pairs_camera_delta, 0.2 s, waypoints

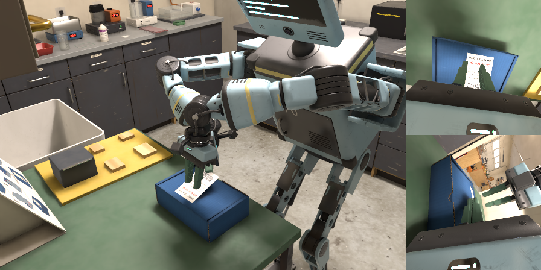R 19 106 1067, 0 61 -79, -20 -78 -60, 0. L -27 128 985, -10 90 42, -66 -37 65, 26. Base. Camera 1562, -5 -87 -48

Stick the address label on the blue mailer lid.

R: position x=+5 y=+12 z=+11 rotation rx=+0.0 ry=-0.4 rz=+0.0 grip=-1 | L: position x=-23 y=+34 z=+37 rotation rx=-3.5 ry=-0.5 rz=+0.2 | base forward=+0 left=+0 turn_left=+0.0
